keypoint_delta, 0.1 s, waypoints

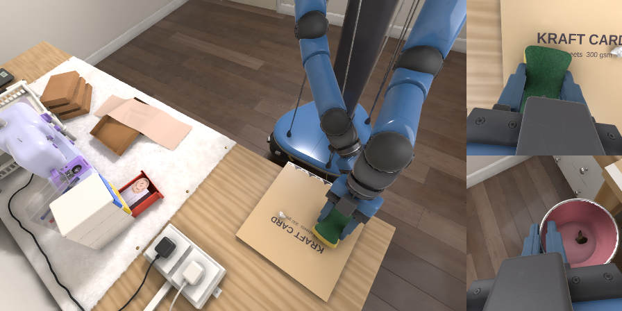R 311 681 314, 44 67 -59, -80 0 -60, 11. L 161 597 183, -32 89 -31, -69 0 72, 48. Camera 1382, -11 82 56, 99 14 0

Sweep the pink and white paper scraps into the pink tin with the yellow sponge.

R497500498491500494508499507 L500499499503501498497501504
